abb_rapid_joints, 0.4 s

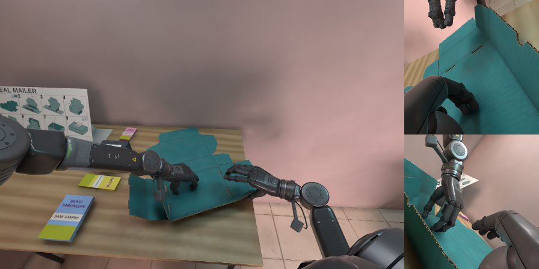R joints -22 15 29 118 93 -65 -69, 328 -260 66, 47 44 -76, 55 53 65, 96, tips 15 -12 123, 21 106 124, 4 106 125, -13 107 122, -28 104 102. L joints 98 2 -138 85 -26 12 121, 409 -84 17, 0 -1 -100, -4 100 -1, 43, tips 16 -18 124, 24 -76 126, 6 -76 125, -10 -40 66, -21 -39 60. Torso joints 335. Base. Camera 72 -28 613, 69 -25 -68, -34 -94 0
T_ROB_R: MoveAbsJ [-22.0,15.1,28.6,118.0,93.1,-65.3,-69.3], vmax, fine, tool0;
T_ROB_R: g_MoveTo 96.0;
T_ROB_R: Set_thumb [15.0,-12.2,123.0];
T_ROB_R: Set_index [21.1,105.8,124.2];
T_ROB_R: Set_middle [4.1,106.3,125.2];
T_ROB_R: Set_ring [-12.5,106.7,121.6];
T_ROB_R: Set_little [-28.1,104.4,102.2];
T_ROB_L: MoveAbsJ [98.2,2.3,-137.5,85.1,-26.1,12.0,120.8], vmax, fine, tool0;
T_ROB_L: g_MoveTo 42.9;
T_ROB_L: Set_thumb [15.6,-18.0,124.2];
T_ROB_L: Set_index [23.8,-75.7,125.6];
T_ROB_L: Set_middle [6.1,-76.2,125.4];
T_ROB_L: Set_ring [-9.8,-40.2,66.2];
T_ROB_L: Set_little [-21.0,-38.8,59.9];
Set_torso [334.6];
Set_base [0.0,0.0,0.0];

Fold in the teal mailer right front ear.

T_ROB_R: MoveAbsJ [-5.2,25.1,13.9,109.8,98.4,-75.8,-67.7], vmax, fine, tool0;
T_ROB_R: Set_thumb [14.8,-12.1,123.3];
T_ROB_R: Set_index [21.1,105.6,124.2];
T_ROB_R: Set_middle [4.2,105.9,125.0];
T_ROB_R: Set_ring [-12.6,106.7,121.6];
T_ROB_L: MoveAbsJ [96.8,2.5,-137.6,84.7,-26.6,11.8,120.0], vmax, fine, tool0;
T_ROB_L: g_MoveTo 44.6;
T_ROB_L: Set_thumb [11.9,-17.3,123.9];
T_ROB_L: Set_index [23.7,-77.5,125.3];
T_ROB_L: Set_middle [6.0,-76.2,125.1];
T_ROB_L: Set_ring [-9.9,-40.2,65.4];
T_ROB_L: Set_little [-20.7,-38.8,60.0];
Set_base [0.0,-0.1,0.0];
